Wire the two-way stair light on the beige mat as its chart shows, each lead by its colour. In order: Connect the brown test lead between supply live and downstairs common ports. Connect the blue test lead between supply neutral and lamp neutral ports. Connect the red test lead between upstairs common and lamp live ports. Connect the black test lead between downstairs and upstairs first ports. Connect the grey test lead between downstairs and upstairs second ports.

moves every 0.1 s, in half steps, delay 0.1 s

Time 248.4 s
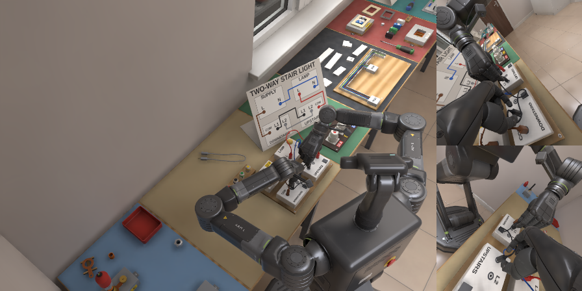C551 R589821483500600500439500421009t515530624i515564626m506544574r490540566l479539559e673767479 L568821458500600500439500421008t515470625i515437625m506456574r490460566l478461559e485776399

Rt500504500i500495500 L498498499t500495500i501505500
R499500498t500504500i500495500 Lt500495500i501505500
Rt500504500i500494500 Lt500495500i500505500
Ri501494500 Lt500494500i499500500
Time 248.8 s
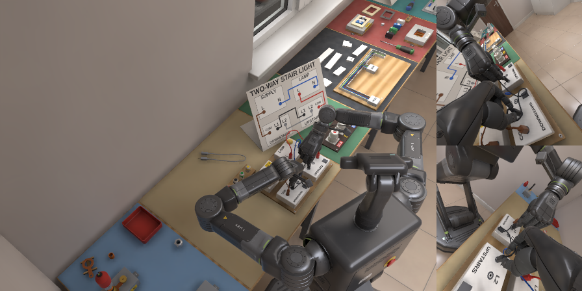C551 R589821483500600500439500421000t515536624i516558626m506544574r490540566l479539559e673768479 L568821459500600500439500420000t515464625i516442626m506456574r490460566l478461559e485775399

Rt500499500i501494499 L499500498t500494500i500499500
Rt500504499 Lt500496499i501504499
Rt500510497i501491496m500500497r500500498l500501498 Lt500494497i501509498m500500498r500499498l501500499
R501500498i501491497r500500497l501500497 L501500498t500495498i501508498m500500497r500500497l501500498
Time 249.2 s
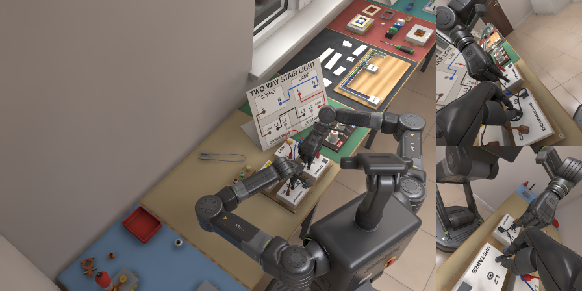C551 R589821483500600500439500421000t515535625i516553626m506544574r490540566l479539559e672768479 L568821459500600500439500420000t515460625i516442626m506456574r490460566l478461559e485776399

Rm500500497 L501500496m500500497l501500497
R501502496m500500497r500500497l501500498 L501502496i501506498m500500497r500500497
R501506496m500500497r500500497l500500498 L501506496m500500497l500500498
R501510498m500500497l500500498 L501510498t500493498i501507498m500500497r500499498l500499498
